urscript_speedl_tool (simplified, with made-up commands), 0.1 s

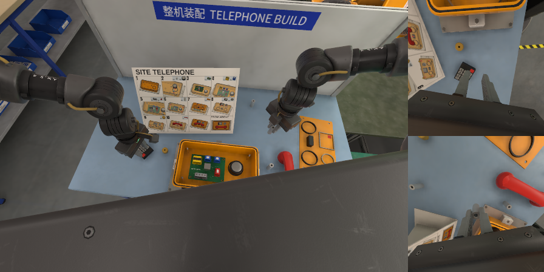R 275 612 342, 0 100 1, 52 1 -86, 16. L -237 626 251, 0 100 0, -40 0 -92, 28. Base. Camera 1558, 0 90 45, 100 0 0

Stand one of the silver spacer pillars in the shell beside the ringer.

right: speedl(in_tool([-0.212, 0.114, 0.001, -0.01, 0.00, 1.29]), a=5)
right: rq_move(237)
left: speedl(in_tool([0.000, 0.000, 0.000, 0.00, 0.00, 0.00]), a=5)
left: rq_move(191)
set_base([0.000, 0.000, 0.00])
